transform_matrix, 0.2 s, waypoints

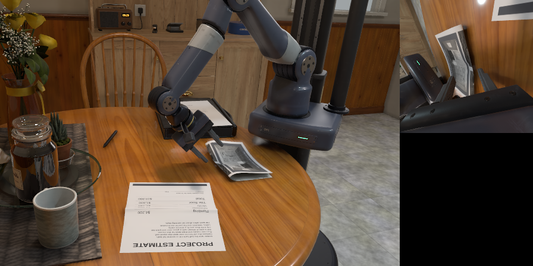R 381 -139 50, -50 45 -73, 59 -45 -68, 55. Camera 1298 228 517, -84 -38 -39, -43 90 6
matrix: 0.634 0.586 -0.505 0.381 0.772 -0.446 0.453 -0.139 0.040 -0.677 -0.735 0.050; gripper: 0.055

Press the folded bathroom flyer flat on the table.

matrix: 0.393 0.780 -0.487 0.383 0.912 -0.263 0.316 -0.143 0.118 -0.569 -0.814 0.061; gripper: 0.066
